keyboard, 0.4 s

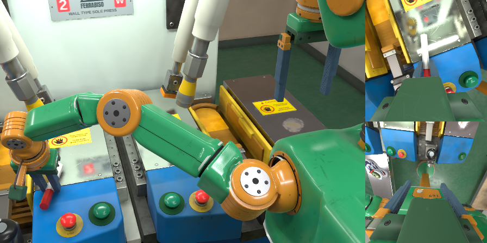R 213 349 647, 0 100 0, 96 0 28, 80. L -285 603 678, -3 91 41, 100 3 1, 16. Camera 1670, 0 54 84, 100 0 0

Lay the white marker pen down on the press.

R> a1 L> z11
